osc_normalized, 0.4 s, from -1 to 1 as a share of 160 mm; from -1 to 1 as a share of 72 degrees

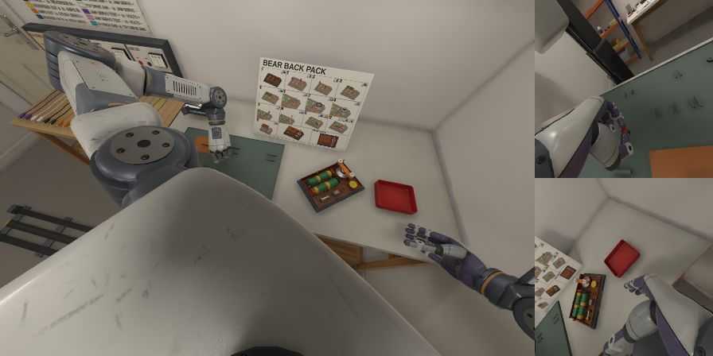R 442 -135 146, -18 89 -41, 79 -11 -60, 96, tips 15 -12 123, 21 106 124, 4 106 125, -13 107 122, -28 104 102. L 243 492 42, -3 -4 -100, 60 80 -5, 1, tips 18 -34 106, 19 -56 108, 6 -45 65, -10 -42 59, -21 -41 53. Base. Head 47 60. Camera 94 49 631, 33 36 -87, 74 -68 0

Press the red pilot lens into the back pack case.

[0.000, 0.000, 0.000, 0.000, 0.000, 0.000, -1.00, 0.000, 0.000, 0.000, 0.000, 0.000, 0.000, 0.000, 0.000, 0.000, 0.000, 0.000, 0.000, 0.000, 0.000, 0.000, 0.345, -0.566, 0.063, 0.003, -0.002, -0.056, 1.00, 0.000, 0.000, 0.000, 0.000, 0.000, 0.000, 0.000, 0.001, 0.006, 0.000, 0.000, 0.000, 0.000, 0.000, 0.000, 0.000, 0.000, 0.000, 0.000, 0.000]
